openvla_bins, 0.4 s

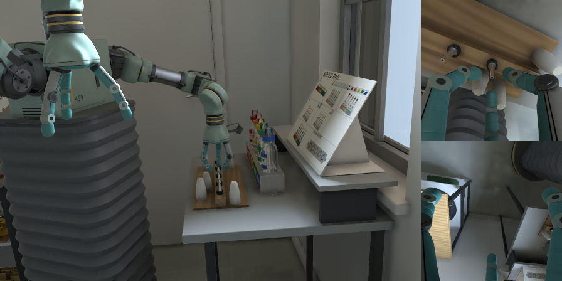R -238 -42 652, 7 96 27, 34 -28 90, 142, tips 0 -82 147, 71 41 147, -71 41 147. L 26 87 1226, 7 96 26, 79 10 -60, 34, tips 0 25 147, 22 -12 147, -22 -13 146. Base. Camera 516, -7 -96 -27

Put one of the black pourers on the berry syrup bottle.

128 128 128 128 128 128 255 128 128 128 128 128 128 128 128 128 130 162 137 128 128 128 62 128 128 128 128 128 128 128 128 128 128 128 128
